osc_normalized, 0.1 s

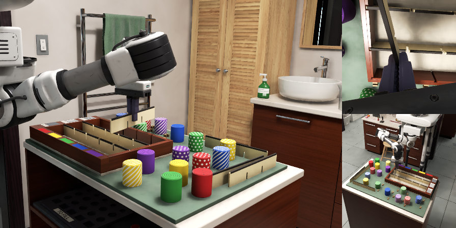R 635 28 148, 1 0 -100, -28 96 0, 3. Base. Camera -63 -834 405, 70 69 -22, 71 -71 3

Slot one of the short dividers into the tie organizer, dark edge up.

[-0.042, 0.028, -0.035, 0.005, 0.003, -0.111, 0.99, 0.000, 0.000, 0.000]
